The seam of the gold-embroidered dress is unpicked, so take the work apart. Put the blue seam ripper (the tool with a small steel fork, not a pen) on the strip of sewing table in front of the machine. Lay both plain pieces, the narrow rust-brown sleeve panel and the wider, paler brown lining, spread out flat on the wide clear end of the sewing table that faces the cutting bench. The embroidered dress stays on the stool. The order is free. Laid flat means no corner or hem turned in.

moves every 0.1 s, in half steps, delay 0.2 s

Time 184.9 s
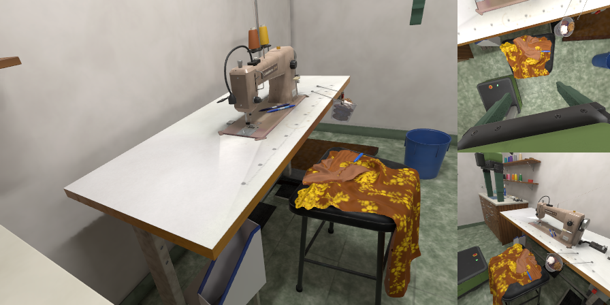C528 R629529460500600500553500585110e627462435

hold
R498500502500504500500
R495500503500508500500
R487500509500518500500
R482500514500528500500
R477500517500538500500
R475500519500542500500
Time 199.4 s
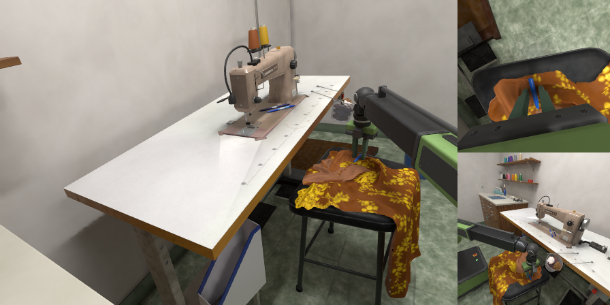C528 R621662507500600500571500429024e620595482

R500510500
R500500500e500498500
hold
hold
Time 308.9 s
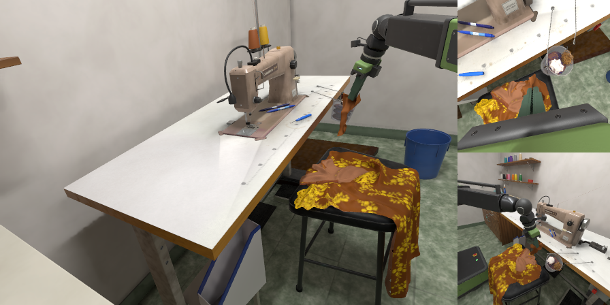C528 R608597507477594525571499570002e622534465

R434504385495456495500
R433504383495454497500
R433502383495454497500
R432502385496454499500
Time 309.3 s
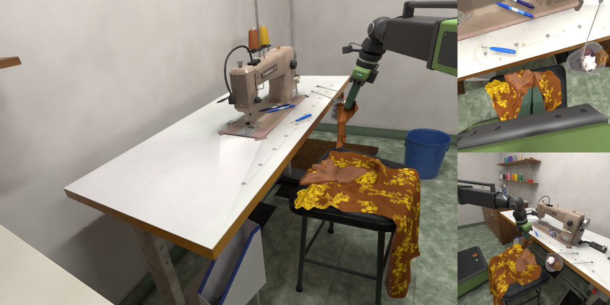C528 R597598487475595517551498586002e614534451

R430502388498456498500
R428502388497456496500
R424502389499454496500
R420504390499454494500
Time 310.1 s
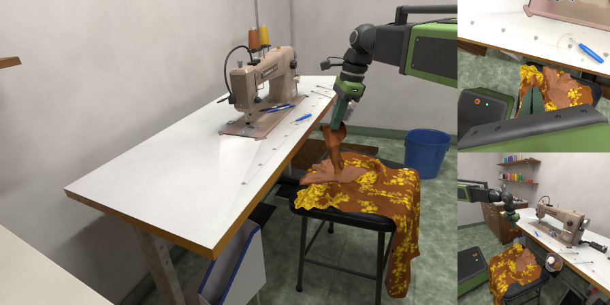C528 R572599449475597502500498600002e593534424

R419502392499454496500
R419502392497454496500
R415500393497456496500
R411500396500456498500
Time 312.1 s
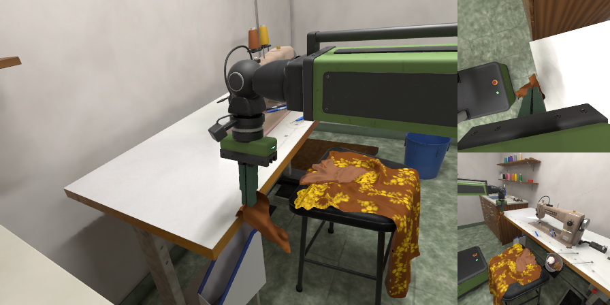C528 R499600371491599486416500554002e525534366

R422500520
R419500533
R415500544500498502500
R412500550
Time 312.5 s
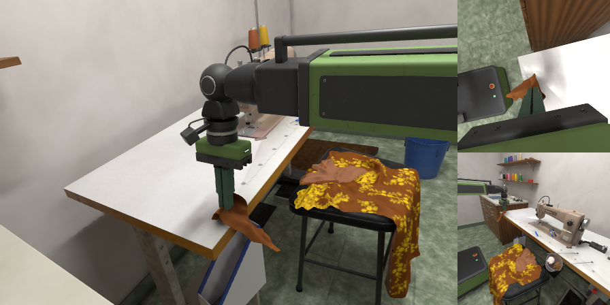C528 R486600374491599485415501553002e513534369

R411500553
R411500555
R411500555
R412500557
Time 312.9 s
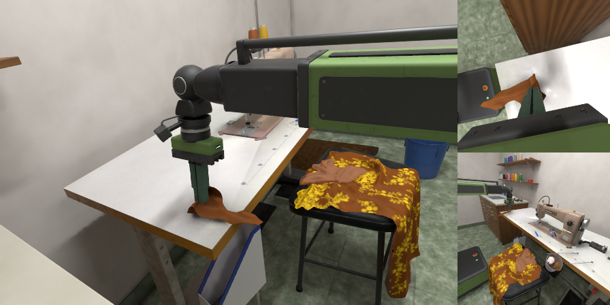C528 R471600382491599485415500553002e498534378

R410500557
R410500557
R409500555
R411500555
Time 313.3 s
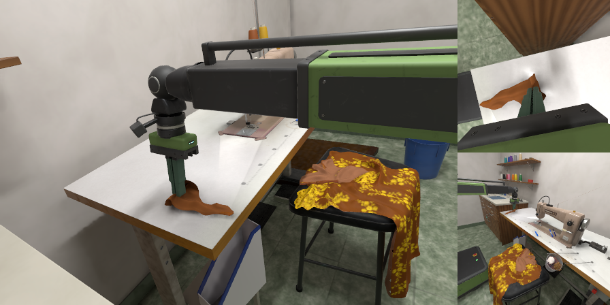C528 R458600391491599485415500553002e487534385

R417498552
R424500548
R433500542
R442500536
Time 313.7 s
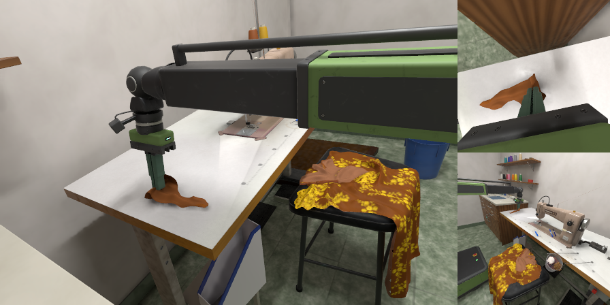C528 R442600401491599485415500553002e469534397

R457500527
R469498519
R484498509
hold
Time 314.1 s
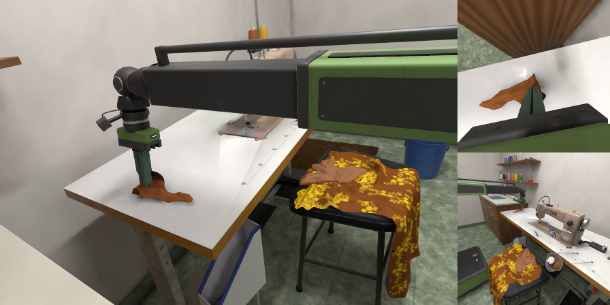C528 R434600406491599485415500553002e460534402

R498500502
hold
hold
hold
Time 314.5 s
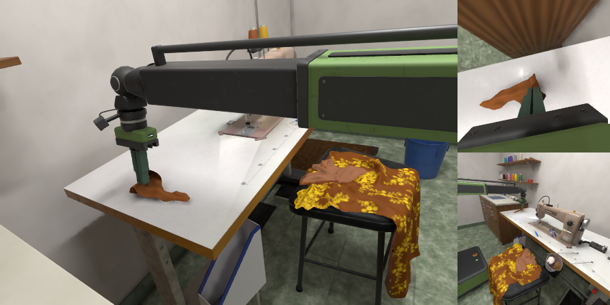C528 R433600406491599486415500553002e460534402

R500502500
R500510500e500510500
R500520500e500520500
R500526500e500526500
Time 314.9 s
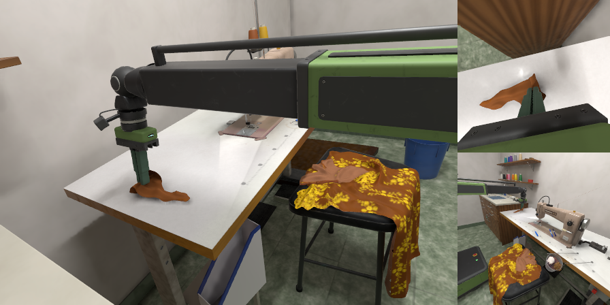C528 R433600407491599486415500553002e460534402

R500522500e500522500
hold
hold
hold
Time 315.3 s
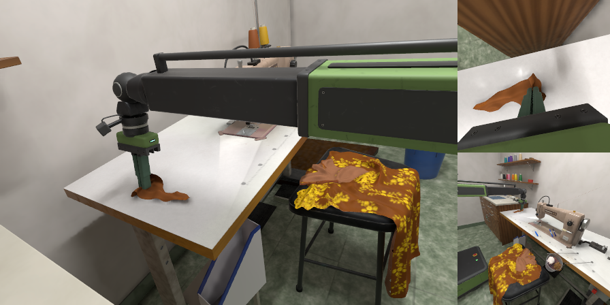C528 R433604406491599486415500553002e460538402

hold
hold
R500502500
R500504500
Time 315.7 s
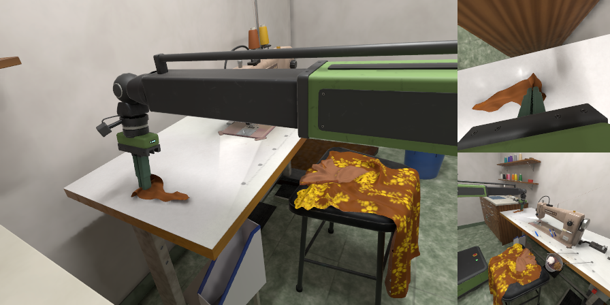C528 R433604406491599486415500553002e460538402

R500508500
R500508500
R500510500
R500510500
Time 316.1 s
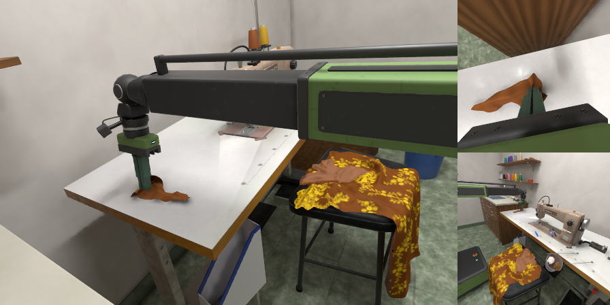C528 R433605406491599486415500553002e460539402

R500500500e500500500
hold
hold
hold
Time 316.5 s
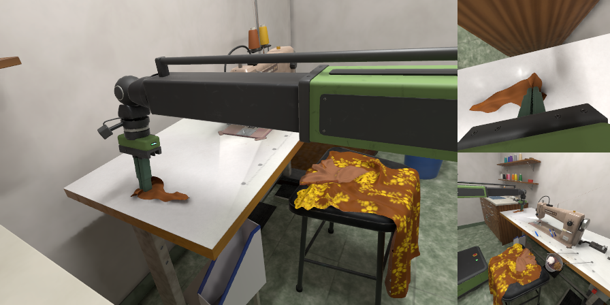C528 R433605406491599486415500553002e460539402

hold
R500500500500500500540
R500500500500500500540
R500500500500500500540
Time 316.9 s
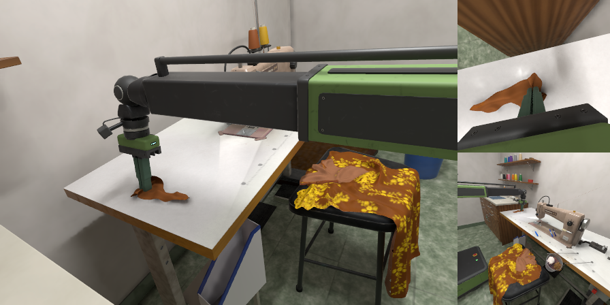C528 R433605406491599486415500553002e460539402

R500500500500500500535
hold
hold
hold
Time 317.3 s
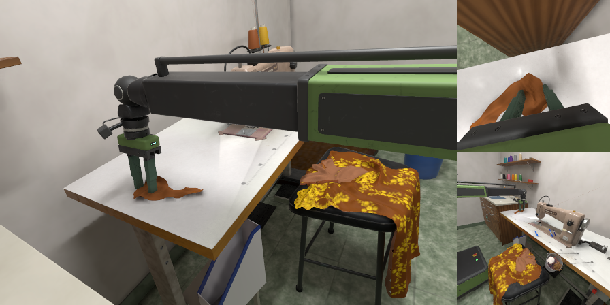C528 R433605406491599486415500553051e460539402

hold
R500498500
R500490500e500490500
R500474500e500474500
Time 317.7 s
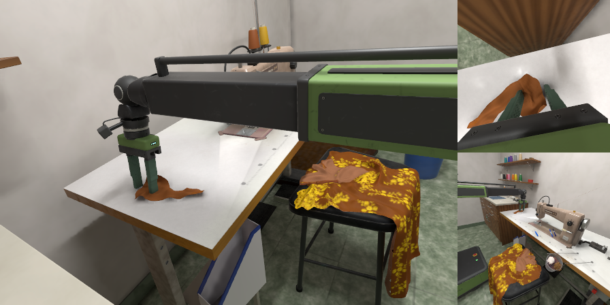C528 R433605406491599486415500553051e460539402

R500456500e500458502
R500446500e500448500
R500448500e500448500
R500462500e500464500
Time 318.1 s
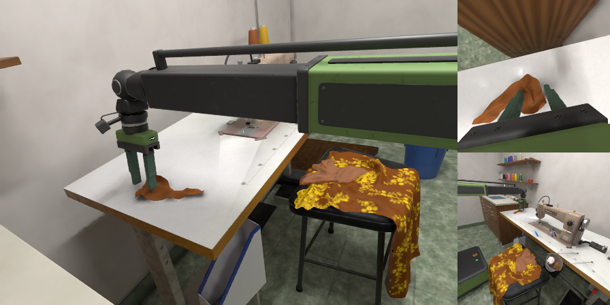C528 R433599406491599486415500553051e460533402

hold
hold
hold
hold
